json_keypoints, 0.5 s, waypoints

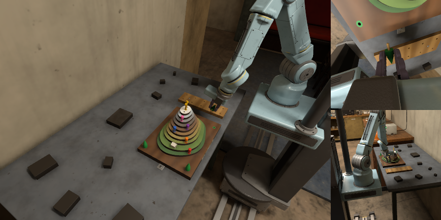R 315 314 881, 21 -3 -98, 98 -3 21, 17. Base. Camera 168 1048 1445, 37 -67 -64, -85 -52 5
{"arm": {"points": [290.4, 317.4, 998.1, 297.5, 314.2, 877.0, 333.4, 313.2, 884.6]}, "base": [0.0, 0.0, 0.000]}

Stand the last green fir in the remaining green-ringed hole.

{"arm": {"points": [249.1, 355.5, 985.0, 294.7, 323.7, 878.2, 311.5, 332.3, 884.7]}, "base": [0.0, -0.4, 0.000]}
